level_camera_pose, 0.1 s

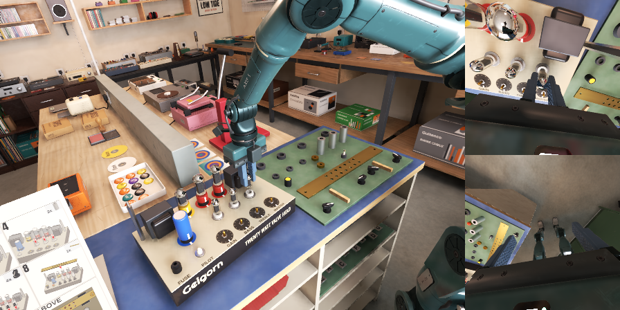R 720 218 822, 0 100 0, 98 0 -21, 110. L -6 428 571, -1 100 -1, 77 1 64, 20. Base. Camera 542, -6 52 85, 99 12 0
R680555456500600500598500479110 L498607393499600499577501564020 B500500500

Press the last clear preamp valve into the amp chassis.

L498608393500600500577500564010
